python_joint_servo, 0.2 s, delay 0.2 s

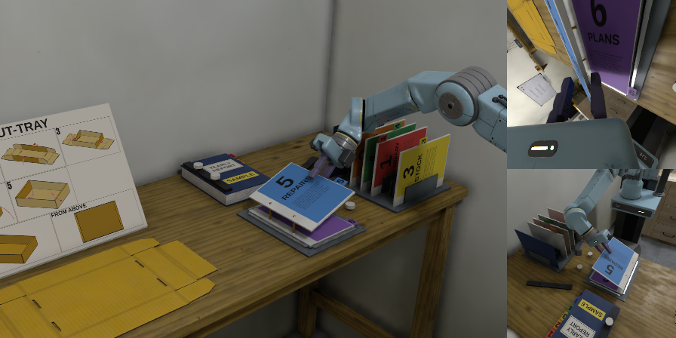R joints -3 65 -15 57 35 91 123, 737 96 896, 0 71 -70, 1 -70 -71, 27. Torso joints 515. Base. Camera -179 1120 1531, 68 -60 -41, -65 -76 3
arm.servo_j([-0.051, 1.136, -0.264, 1.001, 0.604, 1.593, 2.140])
arm.gripper.move(0.027)
torso.move(0.515)
base.move(0.000, 0.000, 0.000)

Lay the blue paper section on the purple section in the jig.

arm.servo_j([-0.099, 1.158, -0.327, 1.002, 0.580, 1.509, 2.191])
arm.gripper.move(0.032)
